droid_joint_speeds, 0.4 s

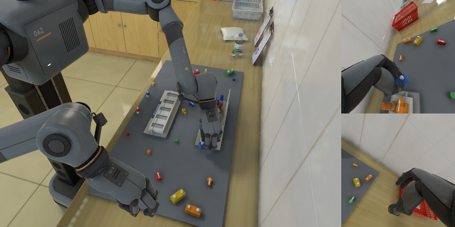R joints 25 64 -14 110 54 -76 30, 611 -351 251, 0 0 -100, 100 3 0, 60, tips 17 9 123, 27 85 125, 6 85 125, -13 40 66. L joints 85 36 -105 74 101 -21 0, 680 21 72, 0 0 -100, -63 78 0, 18, tips 17 -30 123, 25 -64 125, 6 -64 124, -13 -40 64. Torso joints 697. Base. Camera 786 -545 755, -29 66 -69, 92 40 0

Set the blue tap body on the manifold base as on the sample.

[0.00, 0.00, 0.00, -0.01, 0.00, 0.00, -0.01, 0.38, 0.000, 0.000, 0.000, 0.000, 0.000, 0.000, 0.000, 0.000, 0.000, 0.000, 0.000, 0.000, 0.01, 0.71, 0.03, 0.81, 0.02, 0.00, -0.38, 0.97, 0.000, 0.000, 0.000, 0.000, 0.000, 0.000, 0.000, 0.002, -0.001, 0.000, 0.000, -0.007, 0.001, 0.000, 0.000, 0.000]
